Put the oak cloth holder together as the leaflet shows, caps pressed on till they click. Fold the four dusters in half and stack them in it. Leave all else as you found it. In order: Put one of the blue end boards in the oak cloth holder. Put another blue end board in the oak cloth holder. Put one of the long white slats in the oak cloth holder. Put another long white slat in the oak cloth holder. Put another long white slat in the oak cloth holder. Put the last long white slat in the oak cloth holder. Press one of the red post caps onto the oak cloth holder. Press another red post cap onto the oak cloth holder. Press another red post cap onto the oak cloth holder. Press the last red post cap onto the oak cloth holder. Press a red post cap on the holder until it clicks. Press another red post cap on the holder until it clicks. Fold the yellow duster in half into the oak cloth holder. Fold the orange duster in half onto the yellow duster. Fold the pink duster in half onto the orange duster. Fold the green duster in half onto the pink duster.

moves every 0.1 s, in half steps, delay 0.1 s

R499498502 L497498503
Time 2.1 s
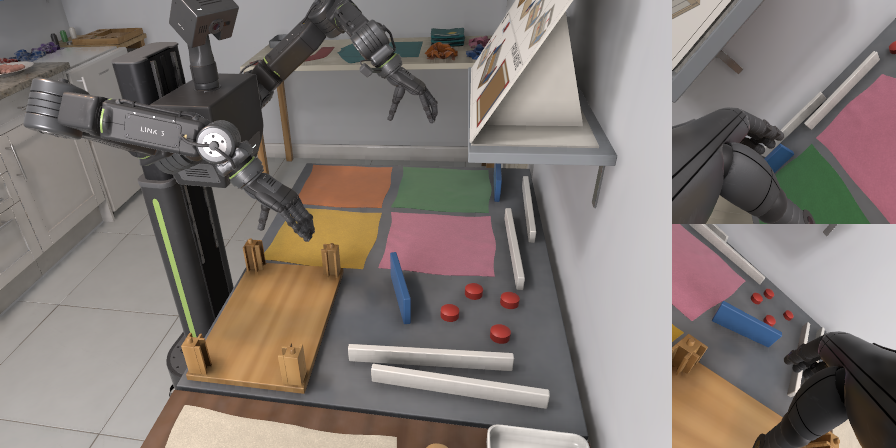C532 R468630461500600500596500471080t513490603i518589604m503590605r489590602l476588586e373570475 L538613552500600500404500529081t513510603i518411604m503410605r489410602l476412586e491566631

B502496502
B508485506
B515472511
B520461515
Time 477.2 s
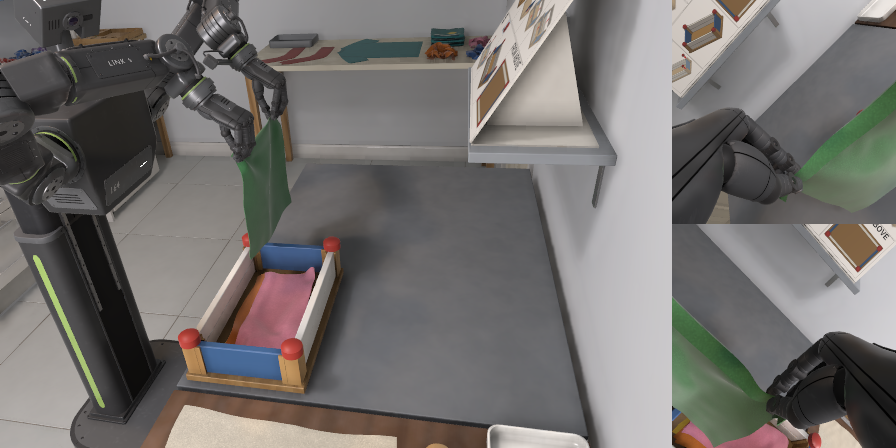C532 R449597473500600500599500487000t513533604i519543606m502540605r490538602l477540592e381549419 L459596521500600500403500525000t512469605i518458605m502458606r489461603l477461592e422546605

B496443500
B497447500
L499500504 B497452499
B498457500
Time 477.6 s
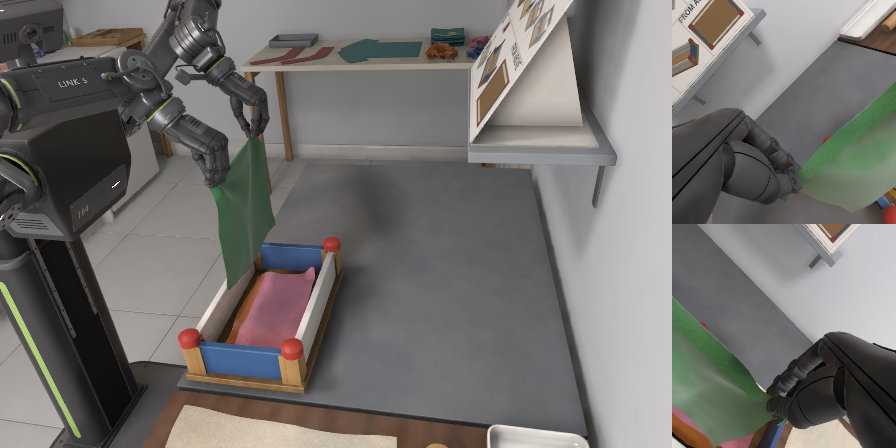C532 R442597449500600500599500487000t513533604i519543606m502540605r490538602l477540592e373549395 L452596497500600500403500525000t512469605i518458605m502458606r489461603l477461592e415546581

B498463500
B498470500
B498477500
B499483500
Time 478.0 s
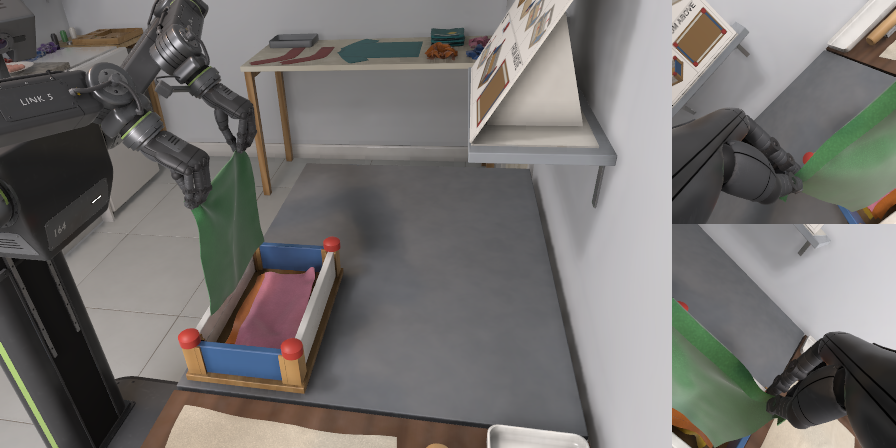C532 R438597434500600500599500487000t513533604i519543606m502540605r490538602l477540592e369549379 L448596482500600500403500525000t512469605i518458605m502458606r489461603l477461592e411546565

B500490500
hold
hold
hold
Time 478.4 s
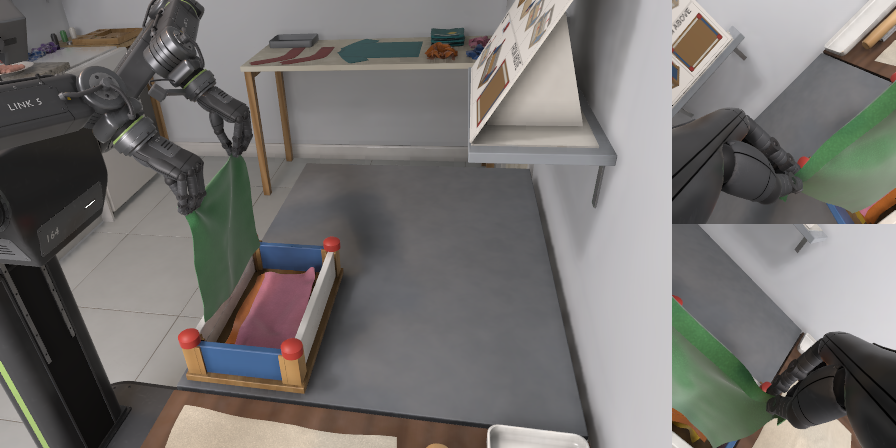C532 R437597431500600500599500487000t513533604i519543606m502540605r490538602l477540592e368549374 L447596478500600500403500525000t512469605i518458605m502458606r489461603l477461592e409546560

hold
hold
hold
hold
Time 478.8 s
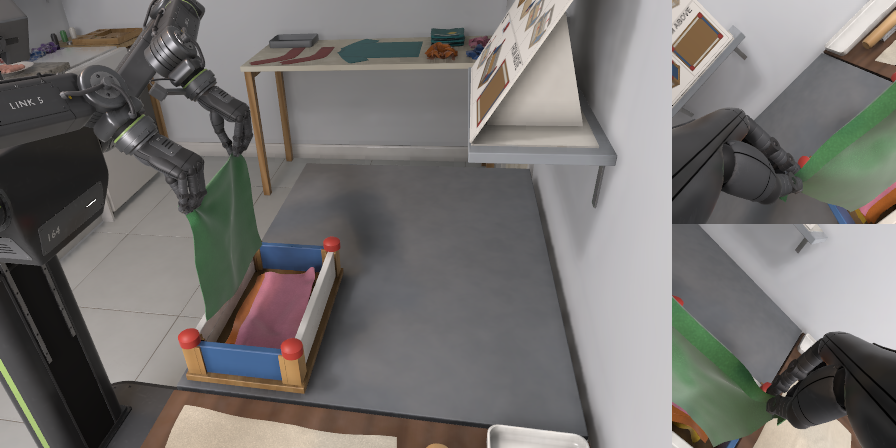C532 R437597431500600500599500487000t513533604i519543606m502540605r490538602l477540592e368549374 L447596479500600500403500525000t512469605i518458605m502458606r489461603l477461592e409546560

hold
hold
hold
hold
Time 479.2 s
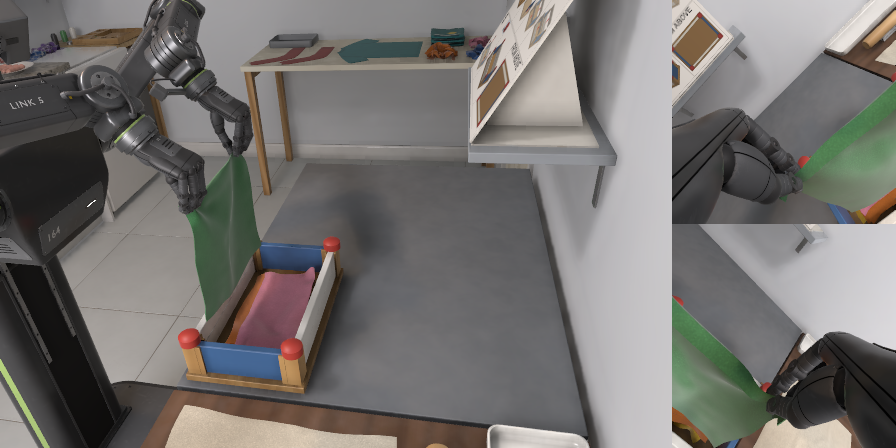C532 R437597432500600500599500487000t513533604i519543606m502540605r490538602l477540592e368549374 L447596479500600500403500525000t512469605i518458605m502458606r489461603l477461592e409546560

hold
hold
hold
hold
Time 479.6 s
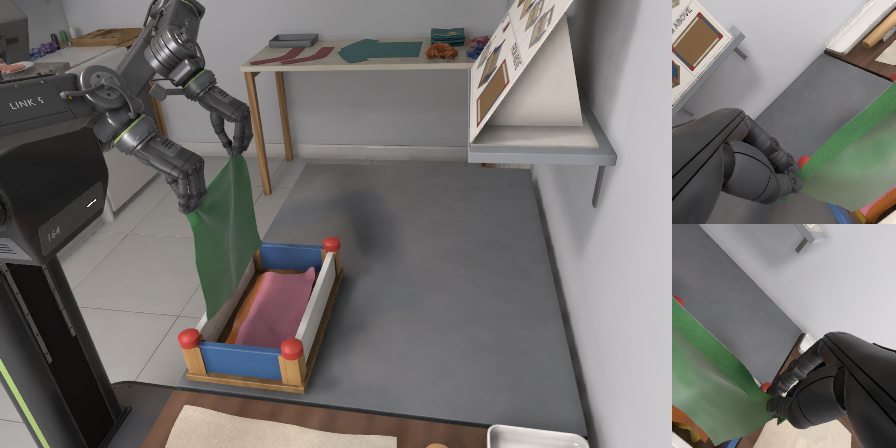C532 R437597431500600500599500487000t513533604i519543606m502540605r490538602l477540592e368549374 L447596479500600500403500525000t512469605i518458605m502458606r489461603l477461592e409546560

hold
hold
hold
hold
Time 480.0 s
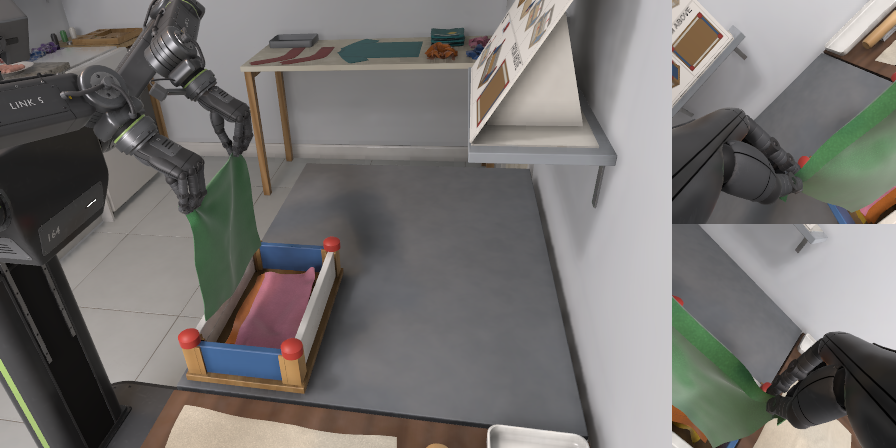C532 R437597431500600500599500487000t513533604i519543606m502540605r490538602l477540592e368549374 L447596479500600500403500525000t512469605i518458605m502458606r489461603l477461592e409546560

R499504502 L499504502
R499512502500498500500 L499512502500498500500
R500520503500496500500 L499520502
R502526501500496500500 L500526503500496500500
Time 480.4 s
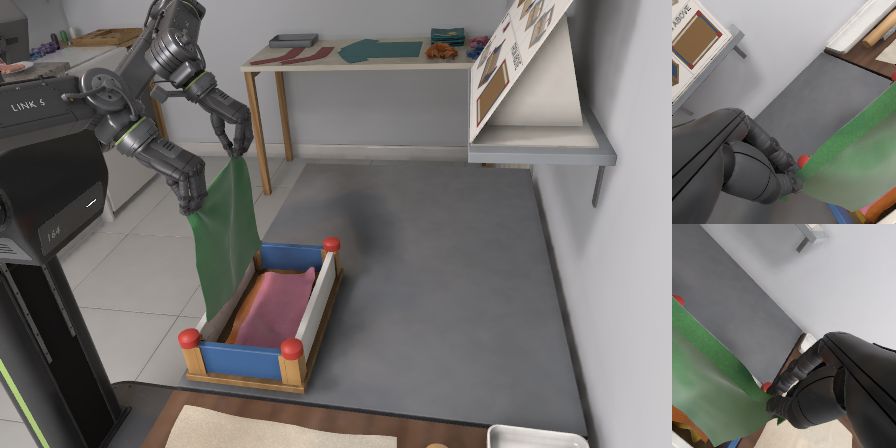C532 R438598432500600500599500487000t513533604i519543606m502540605r490538602l477540592e368549374 L447597479500600500403500525000t512469605i518458605m502458606r489461603l477461592e410546560

R502530501500496500500 L500530503500496500500
R503530503500496500500 L499532504500494500500
R503532503500496500500 L499534504
R503530503500496500500 L500532503500496500500
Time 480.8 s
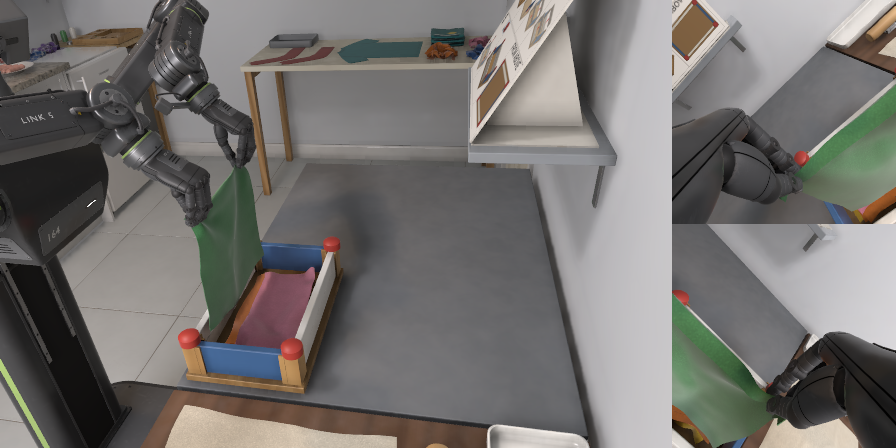C532 R438604432500600500599500490000t513533604i519543606m502540605r490538602l477540592e370551373 L448603479500600500402500522000t512469605i518458605m502458606r489461603l477461592e411548559

R502528501500496500500 L499528502500496500500
R500524500 L499524502
R499522502 L499522502
R499520502 L500520500501498498500e505500491
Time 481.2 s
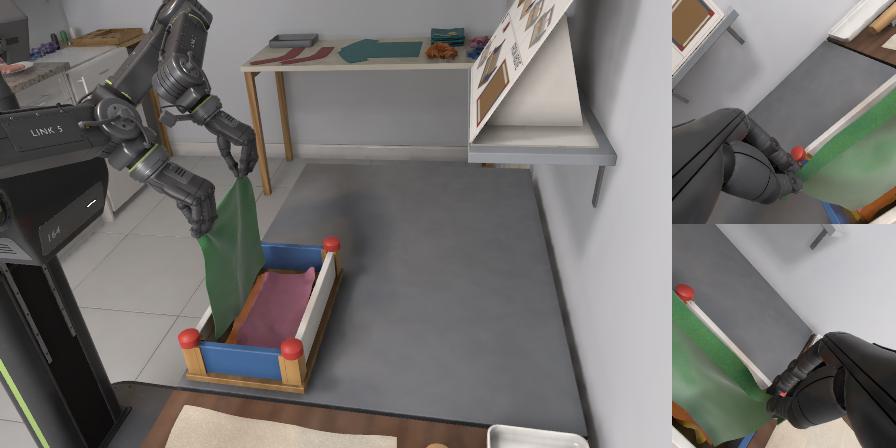C532 R439609432499600500600501492000t513533604i519543606m502540605r490538602l477540592e372553373 L448608480500600500402500520000t512469605i518458605m502458606r489461603l477461592e413549559

R499520502e506502502 L500518500e505498491
R500518500 L500518500500498500500
R501518498 L502518501
R503518500 L504518501
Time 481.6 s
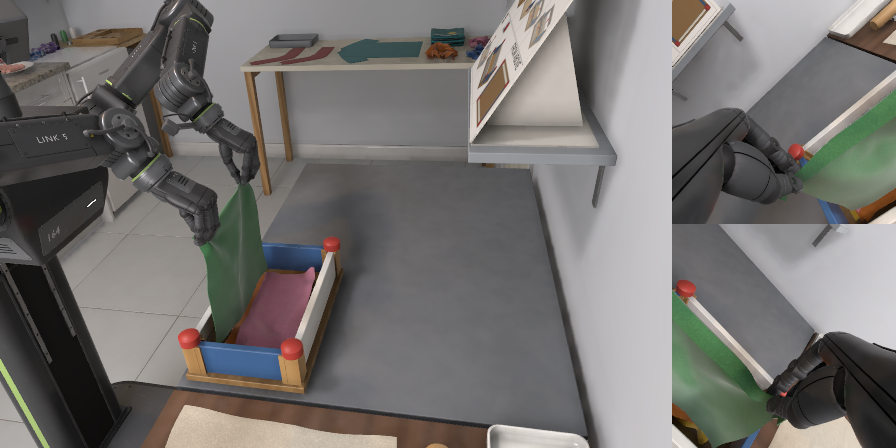C532 R439612432500600500600500492000t513533604i519543606m502540605r490538602l477540592e373554373 L448612479500600500402500519000t512469605i518458605m502458606r489461603l477461592e414549557

R507516498 L508516499
R510514498 L510516498
R510514498 L510514498
R510516498 L511514499
